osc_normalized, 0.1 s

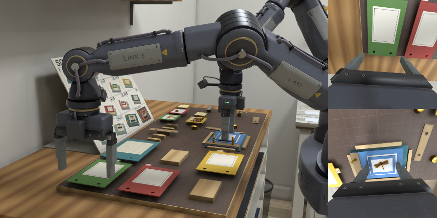R 392 -22 40, 0 0 -100, 1 -100 0, 78. L 613 442 61, 0 0 -100, -100 -1 0, 108. Base. Camera 190 1128 374, 33 -92 -22, -94 -34 1

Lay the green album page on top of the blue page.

[0.000, -0.001, 0.007, 0.000, 0.000, 0.000, -0.02, 0.000, 0.000, -0.032, 0.000, 0.000, 0.000, -0.95, 0.000, 0.000, 0.000]
